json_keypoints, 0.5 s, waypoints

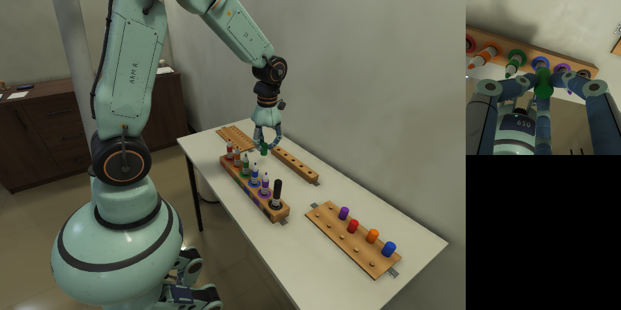R 392 3 194, 0 0 -100, -21 -98 0, 18, tips 0 -17 146, 15 9 146, -15 8 146. Base. Camera -7 -508 609, 39 72 -58, 87 -49 -2
{"arm": {"points": [392.0, 3.5, 313.7, 396.0, 22.0, 193.7, 388.1, -15.6, 193.8], "thumb": [0.0, -16.7, 145.7], "index": [15.2, 8.7, 145.9], "middle": [-15.1, 8.4, 146.3]}, "base": [0.0, 0.0, 0.000]}

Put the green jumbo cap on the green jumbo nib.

{"arm": {"points": [356.3, 60.1, 303.7, 357.9, 72.2, 183.7, 352.9, 48.8, 183.7], "thumb": [0.0, -5.7, 140.7], "index": [0.4, 0.0, 137.2], "middle": [1.8, 0.5, 137.4]}, "base": [-0.3, 0.3, 0.000]}
